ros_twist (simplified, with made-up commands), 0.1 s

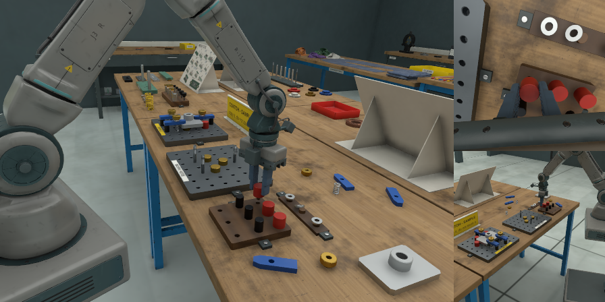R 524 -134 64, 1 0 -100, -1 -100 0, 28. Base. Camera -43 -583 460, 65 65 -39, 72 -70 3

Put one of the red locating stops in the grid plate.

twist: {linear: {x: 0.022, y: 0.065, z: 0.048}, angular: {x: 0.00, y: 0.00, z: 0.00}}
gripper: {position: 0.000}
cmd_vel: {linear: {x: 0.000, y: 0.000}, angular: {z: 0.00}}
